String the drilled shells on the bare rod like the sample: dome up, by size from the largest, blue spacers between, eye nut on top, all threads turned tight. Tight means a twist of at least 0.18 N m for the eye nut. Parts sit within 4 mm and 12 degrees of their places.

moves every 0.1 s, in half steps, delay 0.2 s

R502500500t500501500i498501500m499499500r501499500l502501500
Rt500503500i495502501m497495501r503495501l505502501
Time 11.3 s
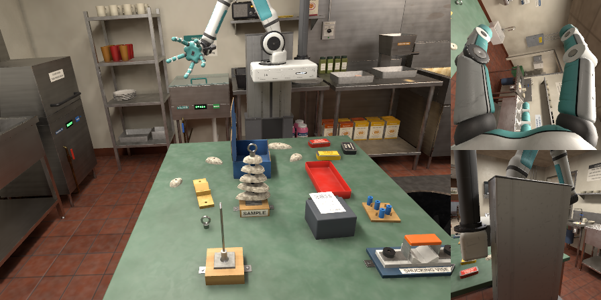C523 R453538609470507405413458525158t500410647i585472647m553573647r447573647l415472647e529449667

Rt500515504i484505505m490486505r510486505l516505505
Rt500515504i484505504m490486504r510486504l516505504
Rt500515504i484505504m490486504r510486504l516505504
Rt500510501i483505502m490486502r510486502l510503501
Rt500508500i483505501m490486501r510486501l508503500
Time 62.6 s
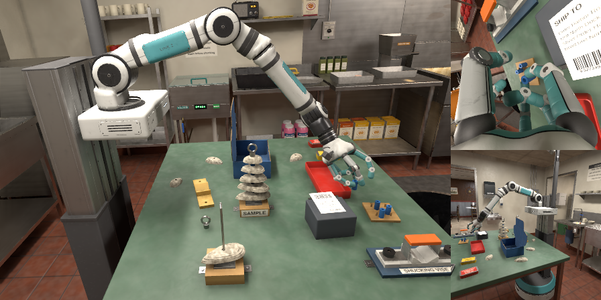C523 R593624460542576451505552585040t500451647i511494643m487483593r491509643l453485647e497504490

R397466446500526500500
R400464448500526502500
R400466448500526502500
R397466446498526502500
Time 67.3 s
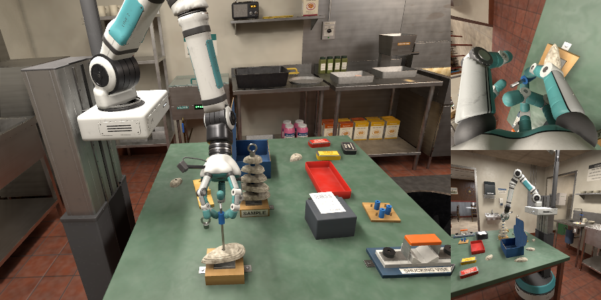C523 R490612408498576435561553560040t500451647i511494643m487483593r490509643l453485647e465467462

R496556500
R496550500
R498538500
R498526500
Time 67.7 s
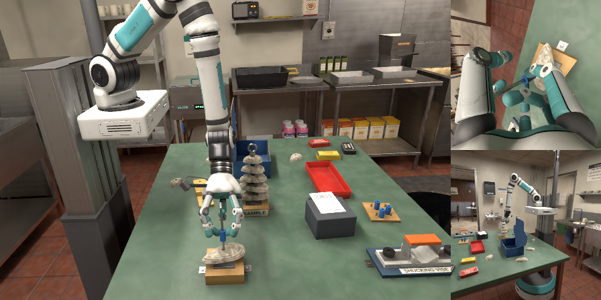C523 R491624407498576435561553560040t500451647i511494643m487483593r490509643l453485647e475478457

R498512500
hold
R498498500
hold
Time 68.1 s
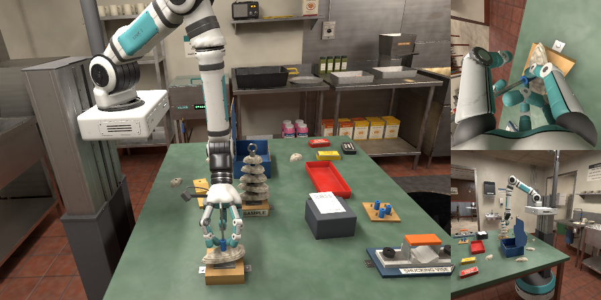C523 R490632407498576435561552560040t500451647i511494643m487483593r490509643l453485647e478484455

Ri506498500r497505500
Rr496505500
Ri506498500r496505500
Ri506498500r496505500
Ri507499499r497506499
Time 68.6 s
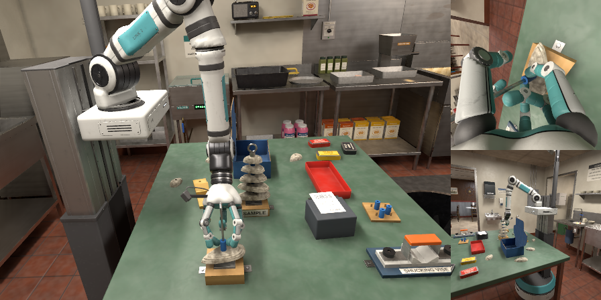C523 R490632407498576435561552560042t500451647i514493643m487483593r489511643l453485647e478484455

Ri509499501r497508501
Ri511498503r495510503
Ri512498504r494510504
Rr496507503
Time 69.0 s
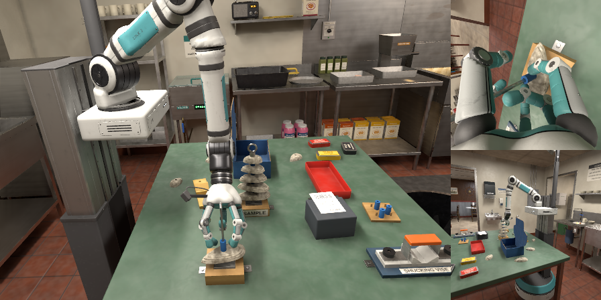C523 R490632407498576435561552560047t500451647i521492642m487483593r485518642l453485647e478484455

hold
hold
R498478522
R499458544
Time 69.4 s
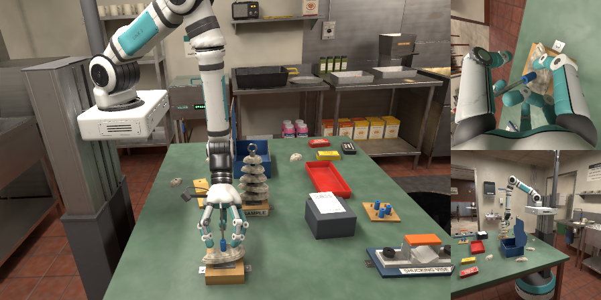C523 R490632407498576435561552560053t500451647i532490646m487483593r480527646l453485647e478484455

R499452564
R498454572
R499462566
R500472550
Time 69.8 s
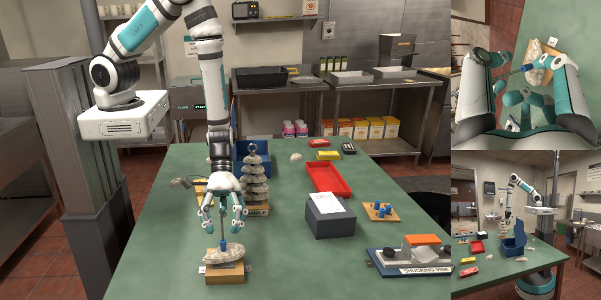C523 R491625416498576435561552560054t500451647i533490646m487483593r480527646l453485647e476477463

R498486526
R496496506
hold
hold
